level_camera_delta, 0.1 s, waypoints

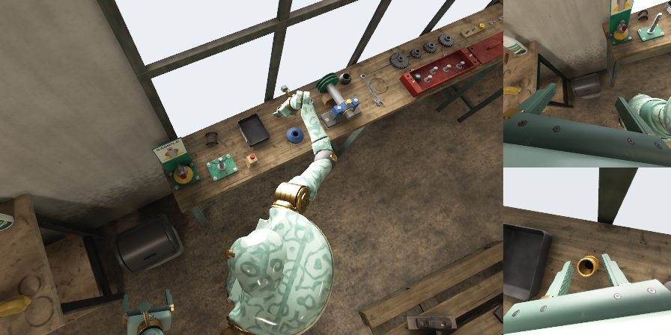R 193 1299 771, -36 89 28, 62 1 79, 54. L -282 996 -74, -34 74 57, 93 35 10, 110. Base. Camera 1355, 4 94 33, 100 -4 0

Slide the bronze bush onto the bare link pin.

R500504500499500500500 L500500500 B500500501
